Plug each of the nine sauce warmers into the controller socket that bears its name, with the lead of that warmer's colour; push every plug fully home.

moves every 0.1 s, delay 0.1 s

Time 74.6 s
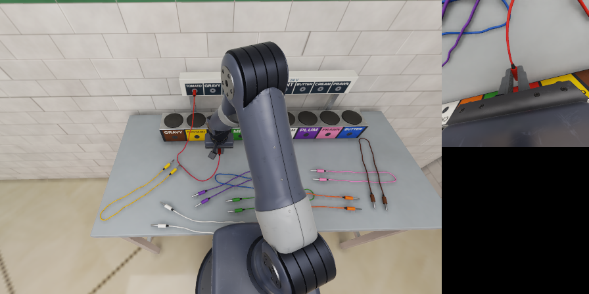C555 R499681374501599515400501498012e514548325 E500555

hold
R501500500
hold
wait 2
R501503507
R502507514499500501500
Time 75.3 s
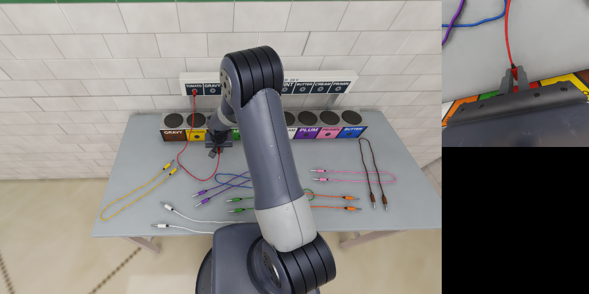C555 R499683376500599516400501497012e514551328 E500555

R502508516
R502506516
R501503514
R501500512
R500499510
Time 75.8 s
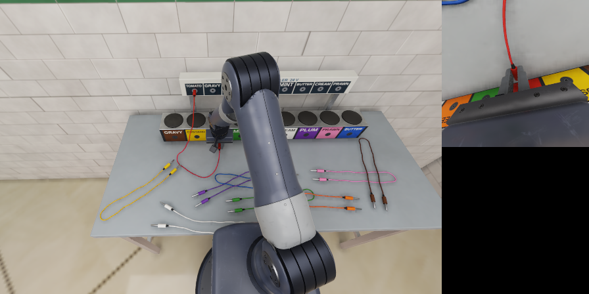C555 R499687385499599515400500497012e514557333 E500555

R500499509
R501499508501500500500
R501499506
R501499504
hold
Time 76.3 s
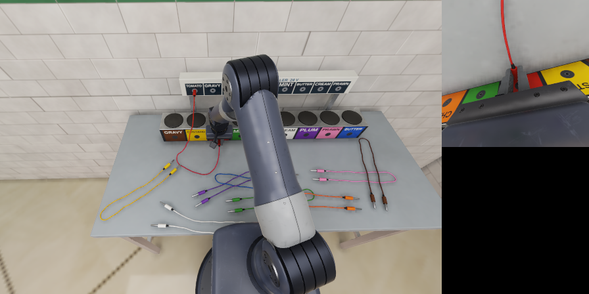C555 R499687390499599515400500497012e515559334 E500555

hold
R501499504501501500500
R501499509502501500500
R501499513502500500500
R501498514502500500500
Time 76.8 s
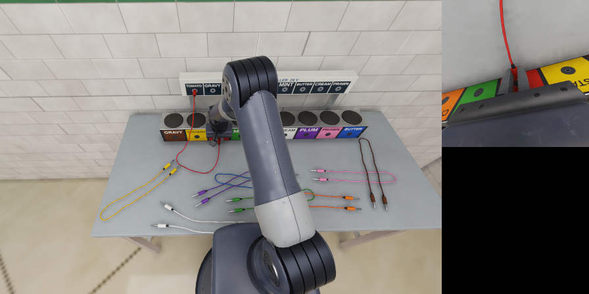C555 R499687392500599517400500498012e515560335 E500555

R501498516503500500500
R501498517504500500500
R501498514
hold
hold
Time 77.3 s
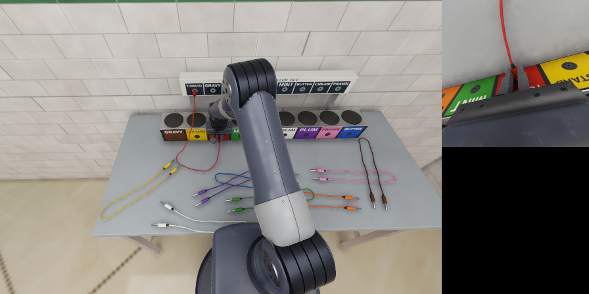C555 R499687396500599516400500497012e515562337 E500555

R501498508
R501498503505501501516
hold
R501500499502500500500
hold
R501497498
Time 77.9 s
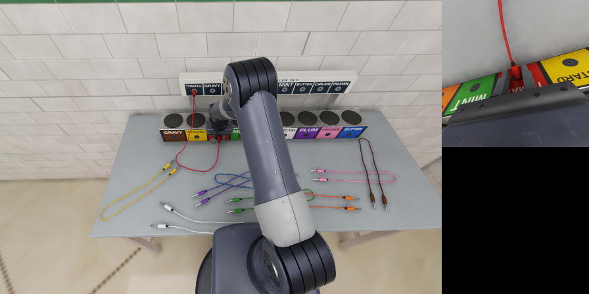C555 R499687396499598519400500497028e515561336 E500555

R501487495
R501477489
R501472474
R501472459
R497474450500502500500
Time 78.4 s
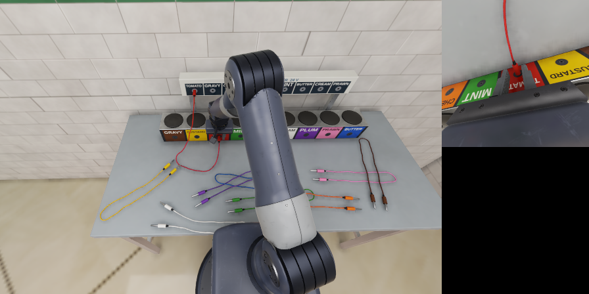C555 R499677388499598520400500498028e516549327 E500555

R490478448500505500500
R475485456500510500500
R460491465500515500500
R450498475500519500500
R446502482501521500500
